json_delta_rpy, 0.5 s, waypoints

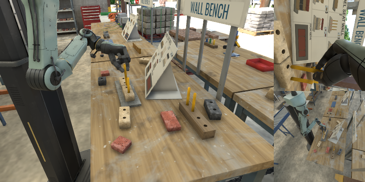R 312 120 1020, 49 -62 -62, 83 55 10, 0, tips 19 41 149, 22 68 150, 8 52 83, -13 50 74. Base. Camera 512 -701 1359, -15 86 -49, 99 15 -4

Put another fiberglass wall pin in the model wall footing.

{"arm": {"position": {"x": -2.4, "y": -0.2, "z": -18.0}, "thumb": {"thumb_x": 1.0, "thumb_y": 3.9, "thumb_z": -1.3}, "index": {"index_x": 0.3, "index_y": -4.1, "index_z": -1.2}, "middle": {"middle_x": -0.5, "middle_y": -0.1, "middle_z": 0.4}, "ring": {"ring_x": 0.0, "ring_y": 0.0, "ring_z": -0.1}}}
